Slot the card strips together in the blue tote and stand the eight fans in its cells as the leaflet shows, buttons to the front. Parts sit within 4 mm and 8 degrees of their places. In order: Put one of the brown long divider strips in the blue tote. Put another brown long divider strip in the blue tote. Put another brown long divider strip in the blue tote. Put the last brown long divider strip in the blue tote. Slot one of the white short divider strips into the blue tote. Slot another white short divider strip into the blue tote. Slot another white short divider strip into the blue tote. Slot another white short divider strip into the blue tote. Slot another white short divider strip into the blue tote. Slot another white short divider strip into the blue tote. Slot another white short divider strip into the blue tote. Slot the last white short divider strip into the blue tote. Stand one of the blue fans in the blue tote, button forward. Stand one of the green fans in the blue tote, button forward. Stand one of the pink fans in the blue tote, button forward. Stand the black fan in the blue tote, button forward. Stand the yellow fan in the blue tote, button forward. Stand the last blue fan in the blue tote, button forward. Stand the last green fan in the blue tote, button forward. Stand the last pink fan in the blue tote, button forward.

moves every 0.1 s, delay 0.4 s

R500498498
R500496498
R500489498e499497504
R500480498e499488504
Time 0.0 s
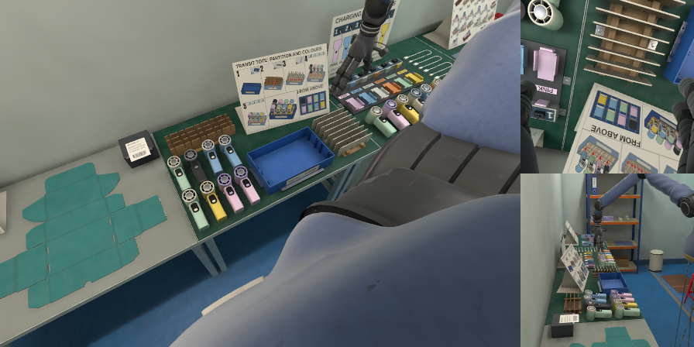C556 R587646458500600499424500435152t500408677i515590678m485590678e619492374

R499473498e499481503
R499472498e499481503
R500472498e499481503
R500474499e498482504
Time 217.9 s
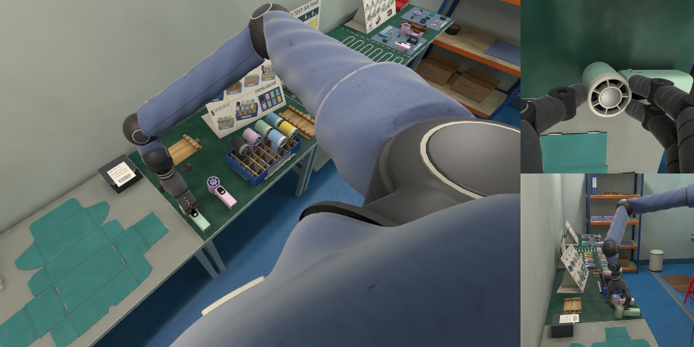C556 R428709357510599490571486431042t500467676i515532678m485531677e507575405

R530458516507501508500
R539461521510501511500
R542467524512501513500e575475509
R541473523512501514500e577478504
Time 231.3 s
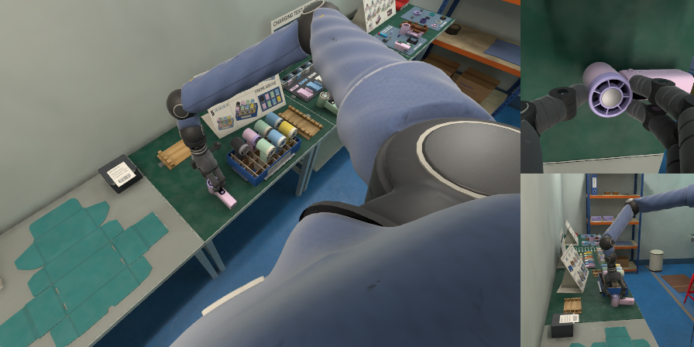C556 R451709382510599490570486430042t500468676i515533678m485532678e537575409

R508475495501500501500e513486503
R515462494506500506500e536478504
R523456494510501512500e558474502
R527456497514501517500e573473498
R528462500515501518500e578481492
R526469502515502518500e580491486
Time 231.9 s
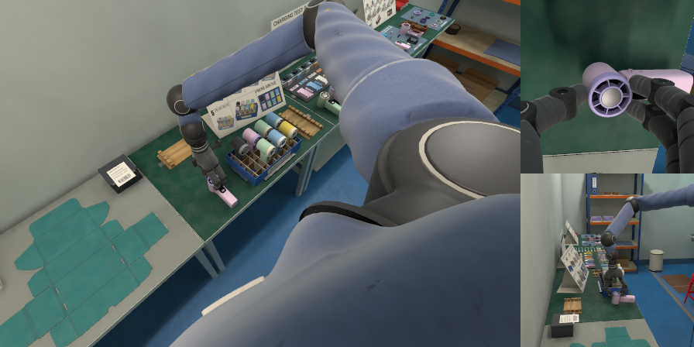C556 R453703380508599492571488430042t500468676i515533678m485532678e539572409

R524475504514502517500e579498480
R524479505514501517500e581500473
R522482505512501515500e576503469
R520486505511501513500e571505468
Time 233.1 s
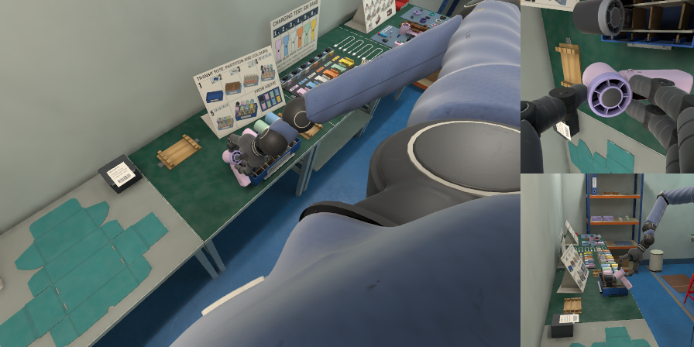C556 R478674387451577542550564441042t500468676i515533678m485532678e618563387

R525500514512501514500
R526502514512501514500
R524508515512501513500
R521514514511501511500
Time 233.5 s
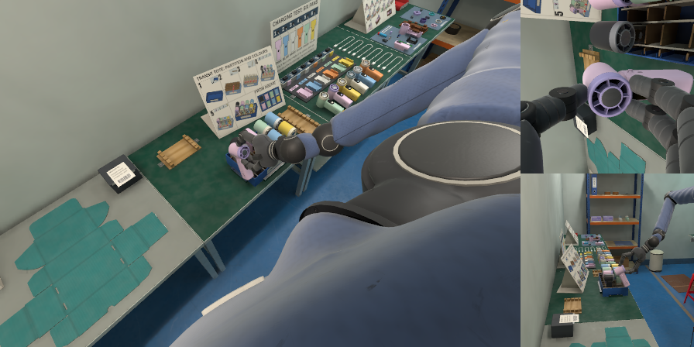C556 R485672391441563551539577450042t500468676i515533678m485532678e630563378

R513511509507500507500
R505504502504500503500
R500500499
hold
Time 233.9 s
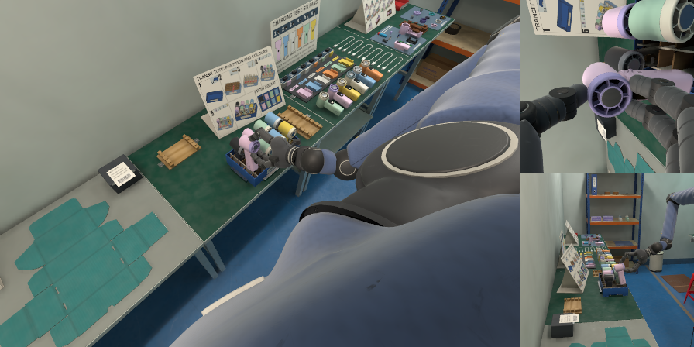C556 R495673398433543560523589461042t500468676i515533678m485532678e634566374

hold
R499503498500501500500
R498507499500502501500
R498508500500502501500e492507506
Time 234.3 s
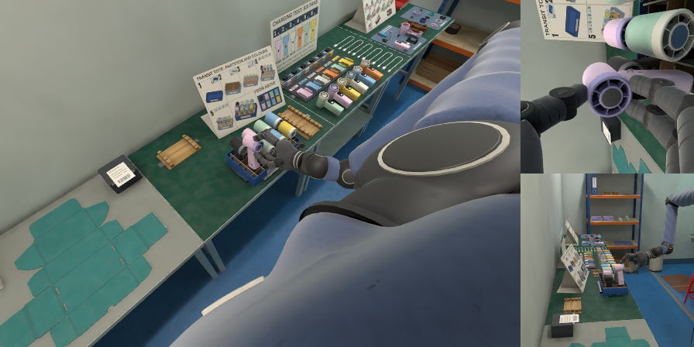C556 R498676400431537562519592466042t500468676i515533678m485532678e632570375

R499505502500501500500e495502504
R499502502501500500500
R500502499502500500500
R500505494505500500500
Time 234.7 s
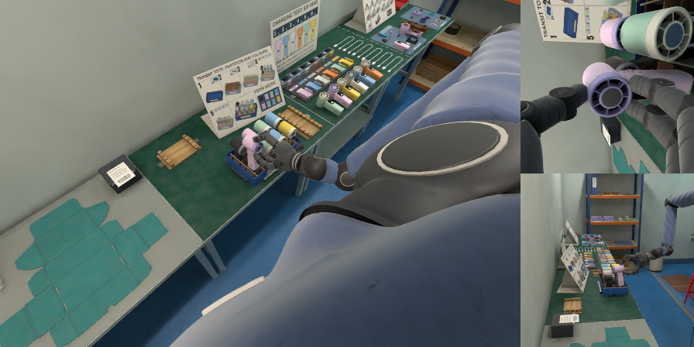C556 R497678400432537563518592465042t500468676i515533678m485532678e630572376

R500508489508500500500
R500514485511500500500
R499520484511501500500
R499522488508501500500e485537498
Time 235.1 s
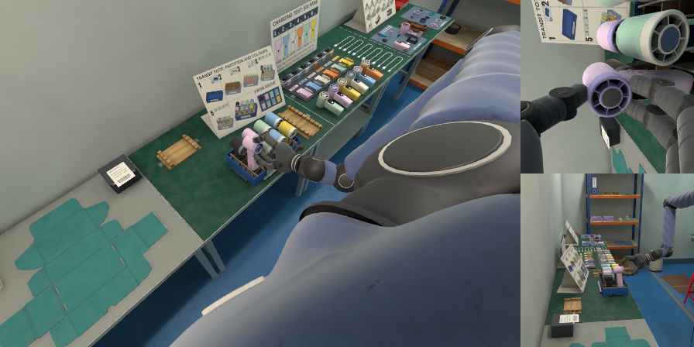C556 R497680401432536564518593467042t500468676i515533678m485532678e628574377

R500521494e495527493
R501516497e501517492
R500512498e501511494
R499506498
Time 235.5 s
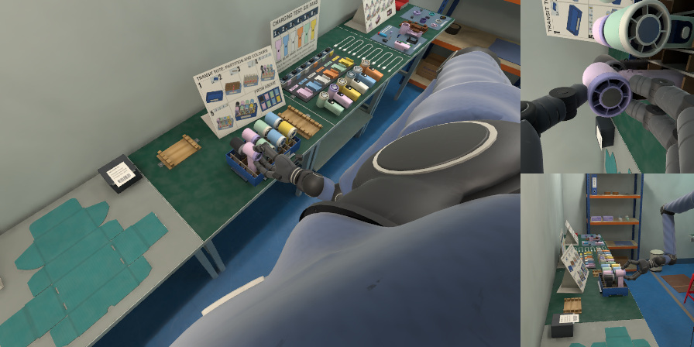C556 R497687396432528568518596479042t500468676i515533678m485532678e621586379

hold
R500500499500500500500
R500500499
R500498499
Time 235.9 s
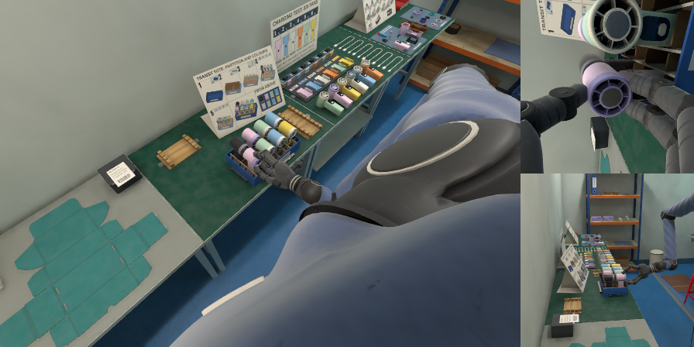C556 R497693396432526569518597481042t500468676i515532678m485532677e620595377

hold
hold
hold
R500499498t500520494i500484496m500485496
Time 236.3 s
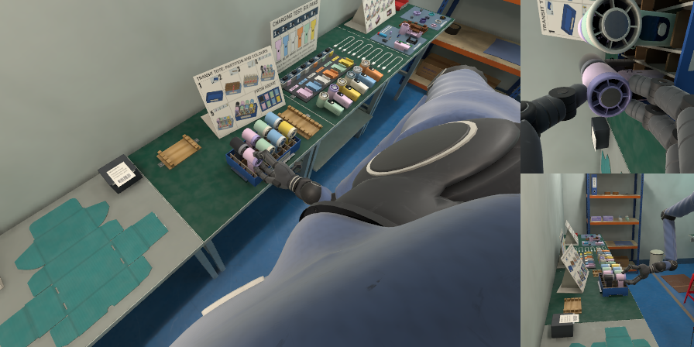C556 R497694396432525569517597481042t500468676i515532678m485532677e619596377

Rt500509498i500493499m500493499
Rt500499500i500501500m500501500
Rt500498500i500502500m500502500
Rt500497500i500503500m500503500
Rt500497500i500504500m500504500
Rt500490500i500509500m500509500
Rt500488500i500510500m500510500
Rt500491500m500508500
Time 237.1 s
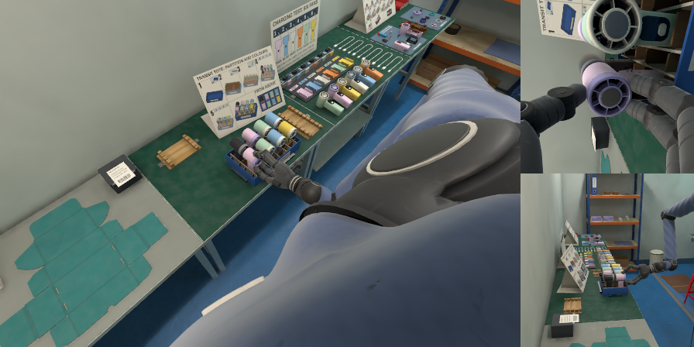C556 R497694396432526569517597481045t500466676i515534678m485533678e620596377

hold
Rm500502500
R502498496
R507497491
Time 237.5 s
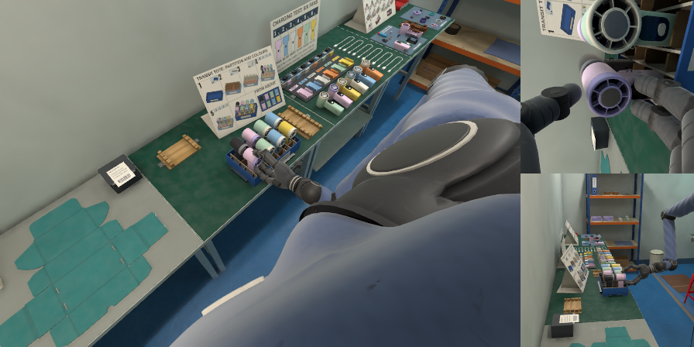C556 R497694396432526569518597481061t500457676i515541678m485541678e620596377

R513493484e513496492
R518488477e520493487
R516478467
R509467458
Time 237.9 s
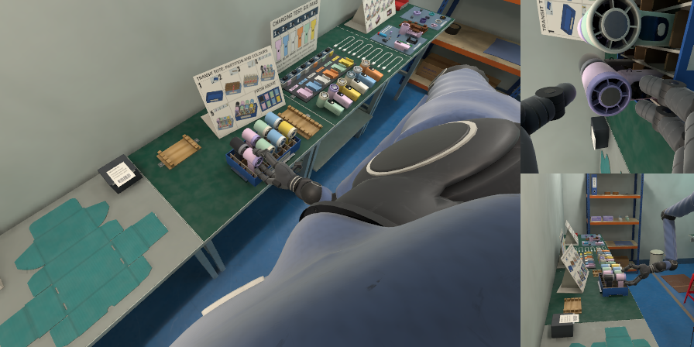C556 R498693395432526569518597481069t500453676i515545678m485545678e620595376

R498460455
R489458457
R486463464
R488470471e506509491
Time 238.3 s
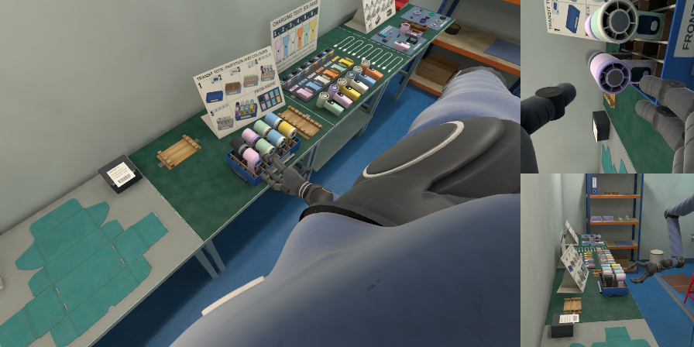C556 R504687384432526569518596481069t500453676i515545678m485545678e626594372

R492481482e509506490
R497491491
hold
hold
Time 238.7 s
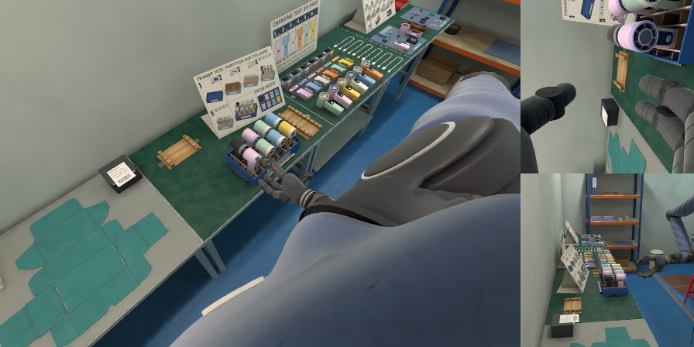C556 R501672369433527569518596480069t500453676i515545678m485545678e628595370

hold
hold
hold
hold
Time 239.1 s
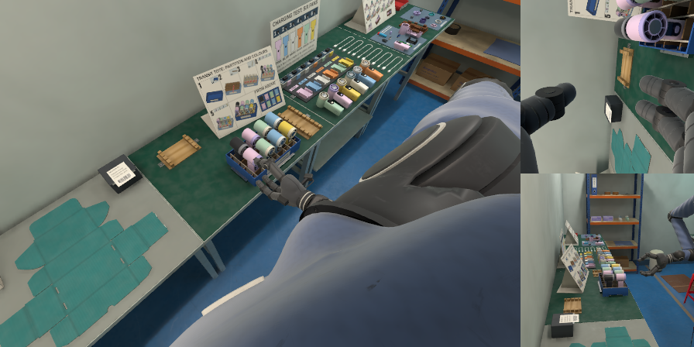C556 R500668366432526569518597481069t500453676i515545678m485545678e630598367

hold
hold
hold
hold
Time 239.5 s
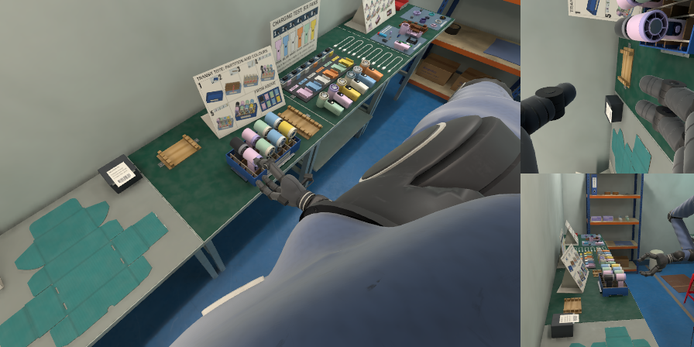C556 R500668366432526569518597481069t500453676i515545678m485545678e630598367

hold
hold
hold
hold
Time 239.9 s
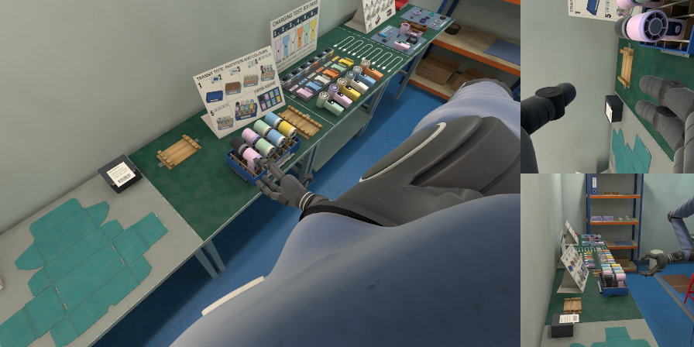C556 R500668366432526569517597481069t500453676i515545678m485545678e630598367

done
